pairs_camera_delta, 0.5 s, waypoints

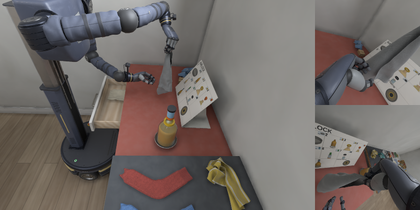R 65 -315 951, -25 81 53, 72 52 -46, 0, tips 15 43 124, 22 51 126, 4 47 126, -13 47 121, -27 49 109. L -35 -160 1107, 86 50 0, -36 62 -70, 23, tips 15 -28 124, 21 -66 126, 4 -66 126, -13 -67 121, -27 -68 109. Base. Camera 1572, 8 -72 -69

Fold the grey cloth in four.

R: position x=+0 y=+0 z=+0 rotation rx=+0.1 ry=-0.4 rz=-0.6 thumb thumb_x=+2 thumb_y=+15 thumb_z=-6 index index_x=-3 index_y=-12 index_z=-4 middle middle_x=+1 middle_y=-4 middle_z=-2 ring ring_x=+0 ring_y=+0 ring_z=+0 little little_x=+0 little_y=+0 little_z=+0 | L: grip=-1 thumb thumb_x=+0 thumb_y=-1 thumb_z=+0 index index_x=+0 index_y=+0 index_z=+0 middle middle_x=+0 middle_y=-1 middle_z=-1 ring ring_x=+0 ring_y=+0 ring_z=+0 little little_x=+0 little_y=+0 little_z=+0 | base forward=+1 left=+0 turn_left=+0.0
